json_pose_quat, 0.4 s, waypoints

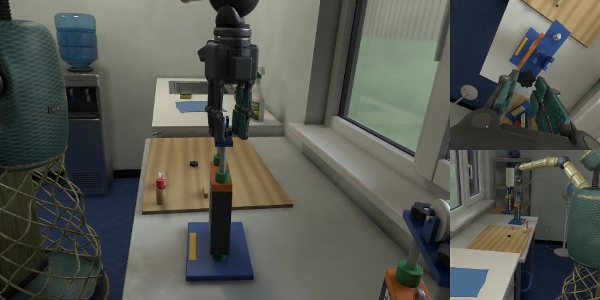R 924 -392 316, 1 0 -100, 79 61 0, 34. Base. Camera 1065 -972 494, -23 91 -35, 97 26 4
{"arm": {"position": [0.924, -0.392, 0.316], "rotation": [0.003, 0.441, 0.898, 0.000], "gripper": 0.034}, "base": [0.000, 0.000, 0.000]}

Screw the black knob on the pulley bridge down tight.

{"arm": {"position": [0.926, -0.390, 0.315], "rotation": [0.002, 0.340, 0.940, 0.000], "gripper": 0.023}}
